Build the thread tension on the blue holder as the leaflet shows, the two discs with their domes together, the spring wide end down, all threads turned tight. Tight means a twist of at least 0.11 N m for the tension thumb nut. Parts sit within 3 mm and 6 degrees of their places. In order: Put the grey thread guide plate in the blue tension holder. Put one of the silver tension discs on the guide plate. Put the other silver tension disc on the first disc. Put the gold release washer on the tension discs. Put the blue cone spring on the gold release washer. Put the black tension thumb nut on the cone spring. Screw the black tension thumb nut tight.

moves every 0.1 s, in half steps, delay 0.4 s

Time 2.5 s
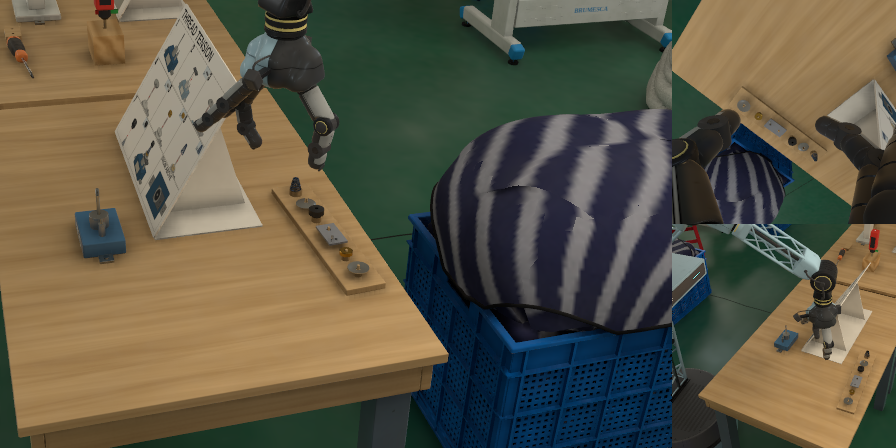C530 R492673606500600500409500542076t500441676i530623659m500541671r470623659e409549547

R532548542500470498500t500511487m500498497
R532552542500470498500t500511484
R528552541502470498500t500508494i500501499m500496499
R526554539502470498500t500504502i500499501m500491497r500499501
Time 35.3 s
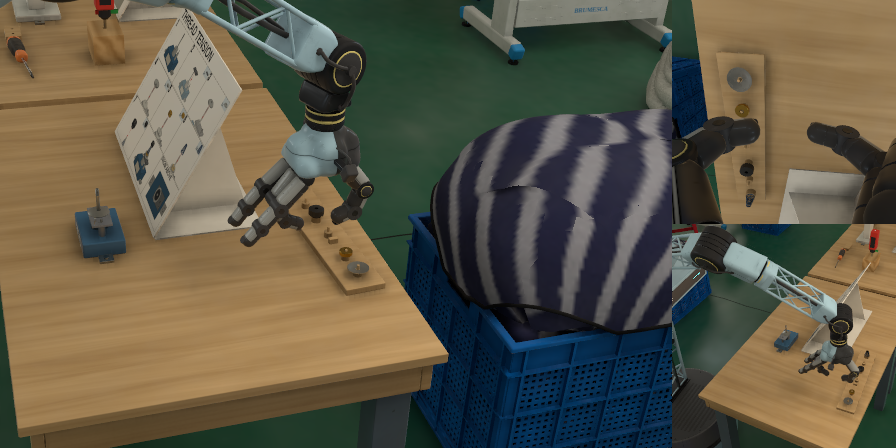C530 R508708608499600500408499460047t500464658i530625657m500534660r470625657e428581546

R512522503
hold
hold
hold
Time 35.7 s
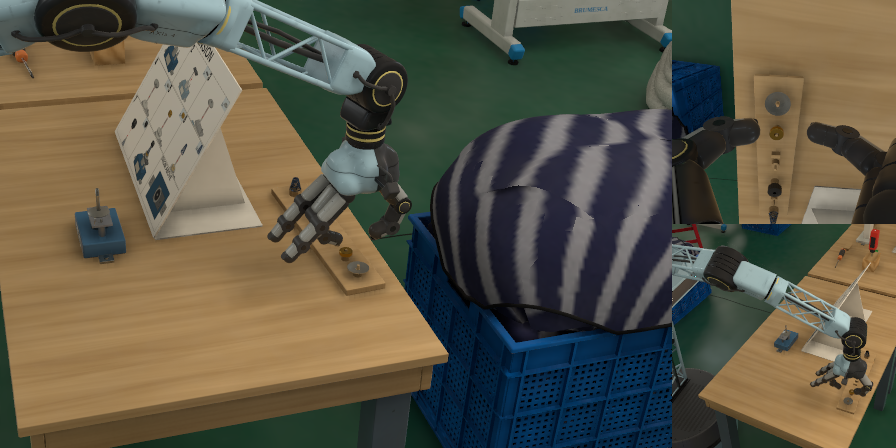C530 R522715609499600500408499460047t500464658i530625657m500534660r470625657e433597552

R500518500
R500536500
R498546500
R500540500
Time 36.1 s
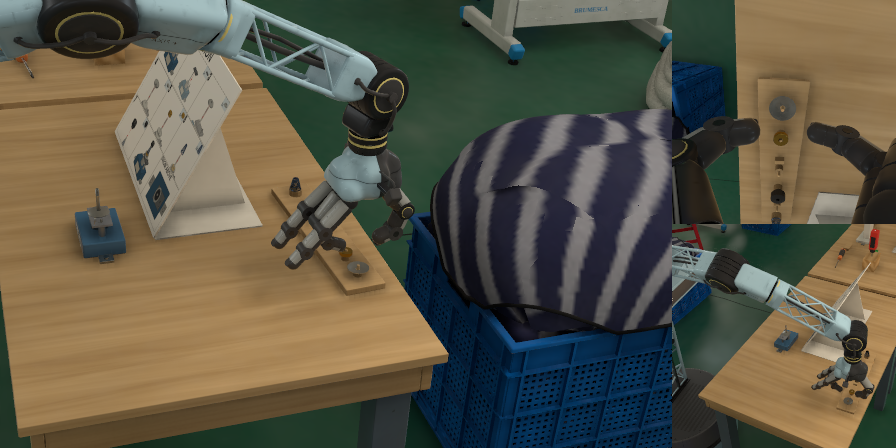C530 R523717609500600500408500460047t500464658i530625657m500534660r470625657e433600553

R500530500
R500520500
R500508500
hold
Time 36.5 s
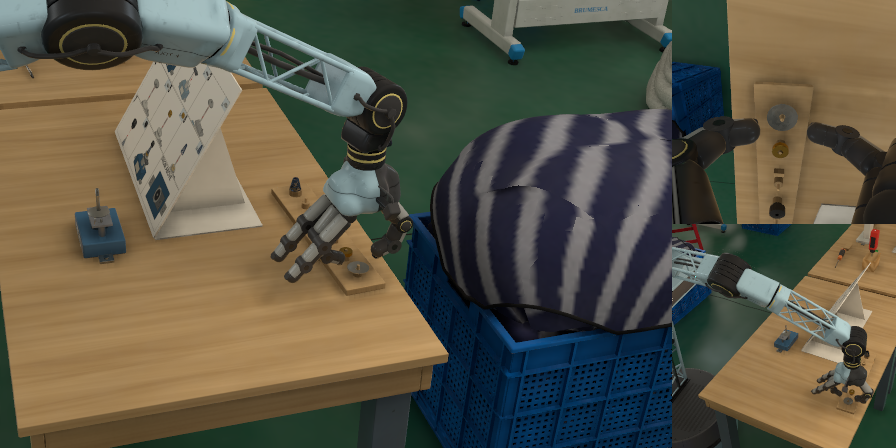C530 R522725609500600500408500460047t500464658i530625657m500534660r470625657e434605554

Rm500498500
Rt500504500m500495500
Rt500508500m500492500
Rt500510500m500489500
